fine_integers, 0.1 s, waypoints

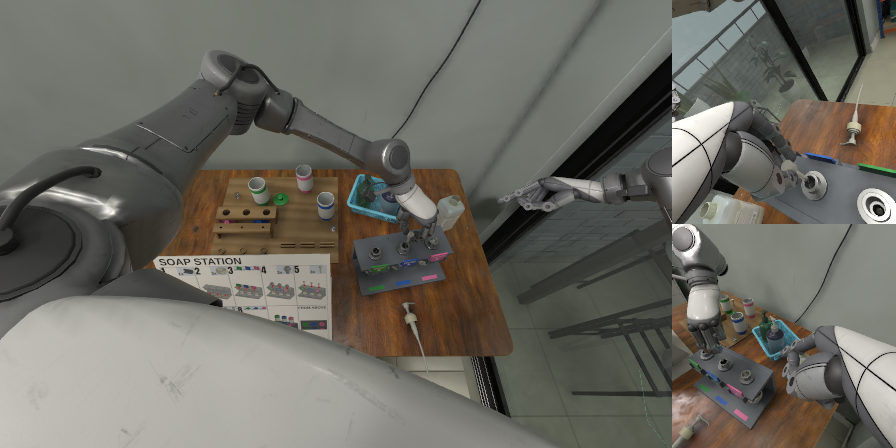R 618 -262 300, -47 33 -82, 68 73 -10, 0, tips 27 85 103, 30 114 134, 5 43 70, -11 40 63. L 529 -27 216, -1 -3 -100, 21 98 -3, 8, tips 17 -38 134, 26 -63 135, 6 -62 135, -11 -46 60. Base. Head 22 58. Camera 121 24 847, 49 20 -85, 37 -93 0
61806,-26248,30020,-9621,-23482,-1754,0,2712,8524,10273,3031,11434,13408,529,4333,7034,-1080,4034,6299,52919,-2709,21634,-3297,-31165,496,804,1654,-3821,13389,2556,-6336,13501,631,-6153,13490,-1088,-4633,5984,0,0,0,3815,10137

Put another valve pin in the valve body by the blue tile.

61811,-26264,30012,-9586,-23532,-1764,0,2736,8558,10206,3081,11819,13175,563,4324,7002,-1081,4014,6375,53006,-2383,19447,-3301,-31144,610,0,1354,-4472,13189,2471,-5887,13350,630,-5904,13388,-1083,-4518,6095,-6,-10,-7,3741,10121
